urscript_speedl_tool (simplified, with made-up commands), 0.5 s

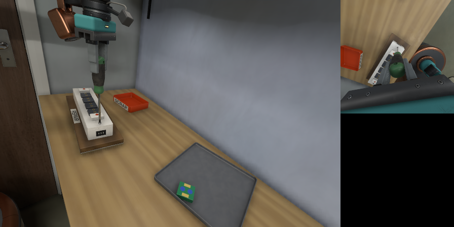R -184 121 448, 0 100 0, -15 0 -99, 33. Camera 389, 9 45 89, 98 -19 0

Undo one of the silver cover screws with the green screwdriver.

speedl(in_tool([0.002, 0.000, -0.017, 0.00, 0.00, 1.23]), a=5)
rq_move(200)
